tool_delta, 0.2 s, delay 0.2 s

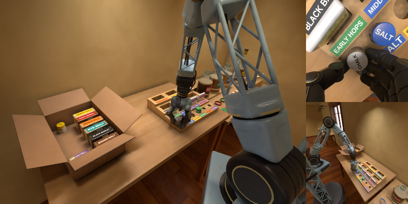R 181 608 753, 2 100 3, 98 -1 -20, 27, tips 0 -26 175, 30 24 178, 0 25 177, -30 19 177. Base. Camera 667, 3 54 84, 100 -5 0

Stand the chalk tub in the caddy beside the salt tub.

R500500500500500500498t500500500i500500500m500500500r500500500 B500500500
